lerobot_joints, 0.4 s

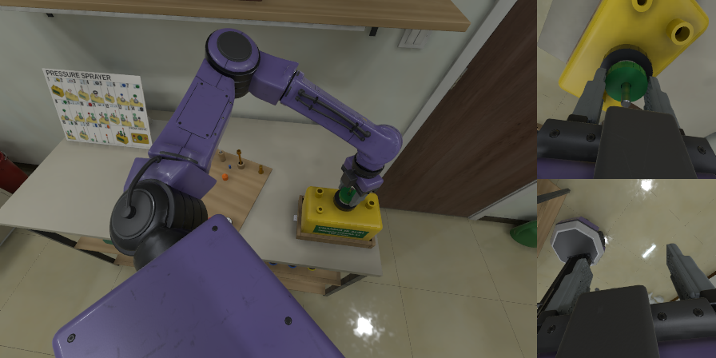R joints 153 6 -54 79 48 -96 -26, 416 -568 465, 0 0 -100, 0 -100 0, 94. L joints 111 35 57 104 -55 -79 -118, 485 134 198, 0 0 -100, 37 93 0, 49. Torso joints 823. Base. Head 48 56. Camera 97 53 747, 37 42 -83, 74 -67 0
{"right_j1.pos": 152.6, "right_j2.pos": 5.9, "right_j3.pos": -53.9, "right_j4.pos": 79.2, "right_j5.pos": 47.9, "right_j6.pos": -95.9, "right_j7.pos": -26.2, "right_grip.pos": 100, "left_j1.pos": 110.8, "left_j2.pos": 35.0, "left_j3.pos": 57.3, "left_j4.pos": 104.0, "left_j5.pos": -55.3, "left_j6.pos": -78.9, "left_j7.pos": -117.9, "left_grip.pos": 52, "t1.pos": 822.7, "forward.pos": 0.0, "left.pos": 0.0, "turn_left.pos": 0.0, "pan.pos": 48.1, "tilt.pos": 56.0}

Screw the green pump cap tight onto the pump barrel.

{"right_j1.pos": 152.6, "right_j2.pos": 5.9, "right_j3.pos": -53.9, "right_j4.pos": 79.2, "right_j5.pos": 47.9, "right_j6.pos": -95.9, "right_j7.pos": -26.2, "right_grip.pos": 100, "left_j1.pos": 113.5, "left_j2.pos": 33.5, "left_j3.pos": 54.0, "left_j4.pos": 104.1, "left_j5.pos": -53.9, "left_j6.pos": -75.9, "left_j7.pos": -101.6, "left_grip.pos": 68, "t1.pos": 822.6, "forward.pos": 0.2, "left.pos": 0.0, "turn_left.pos": 0.0, "pan.pos": 48.1, "tilt.pos": 56.0}
